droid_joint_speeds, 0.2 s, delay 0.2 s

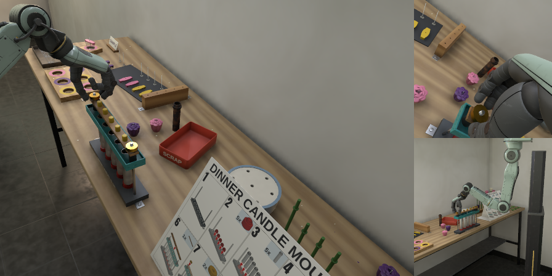R joints 2 2 119 -15 -87 20, 563 -54 206, -1 -1 -100, 89 -45 0, 33, tips 19 30 149, 31 82 150, 8 82 150, -13 48 79. Torso joints 832. Base. Camera 41 -715 689, 71 35 -61, 52 -85 11

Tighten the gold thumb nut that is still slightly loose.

[0.38, 0.07, -0.10, 0.91, -0.04, -1.32, 0.72, 0.000, 0.000, 0.000, 0.000, 0.000, 0.000, 0.000, 0.000, 0.000, 0.000, 0.000, 0.000, 0.000, 0.000, 0.000, 0.00]
